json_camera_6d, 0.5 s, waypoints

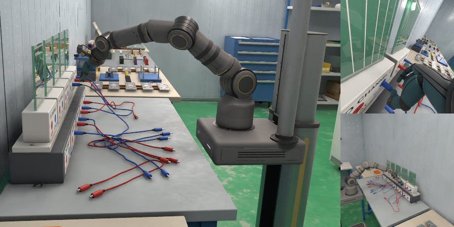R -355 -127 1519, -44 89 13, -27 -26 93, 12, tips 14 22 91, 15 56 91, 6 37 55. Base. Camera 439, 5 -96 -26
{"arm": {"position": [-0.355, -0.127, 1.519], "rotation": [-0.856, -0.378, -0.352, -0.265, -0.264, 0.927], "gripper": 0.012, "thumb": [0.014, 0.022, 0.091], "index": [0.015, 0.056, 0.091], "middle": [0.006, 0.037, 0.055]}, "base": [0.000, 0.000, 0.000]}

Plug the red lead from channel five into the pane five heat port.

{"arm": {"position": [-0.262, -0.158, 1.539], "rotation": [-0.640, -0.187, -0.746, -0.758, -0.004, 0.652], "gripper": 0.012, "thumb": [0.014, 0.022, 0.090], "index": [0.014, 0.056, 0.091], "middle": [0.005, 0.037, 0.062]}, "base": [0.000, 0.000, 0.000]}
